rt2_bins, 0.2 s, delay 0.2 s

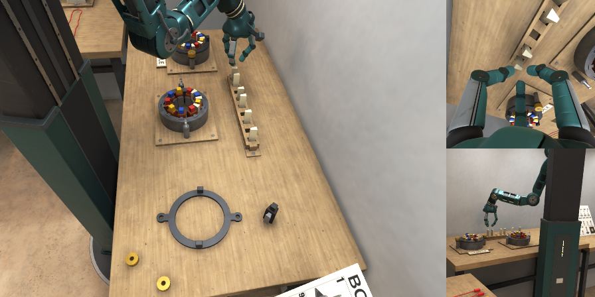R 297 360 117, 0 0 -100, -96 -29 0, 26, tips 0 -21 152, 19 11 153, -19 11 153. Base. Camera 316 -465 665, -3 62 -78, 99 11 5

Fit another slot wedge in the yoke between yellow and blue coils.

0 128 128 128 128 127 128 209 128 128 128 128 128 128 128 128 128 128 128 128
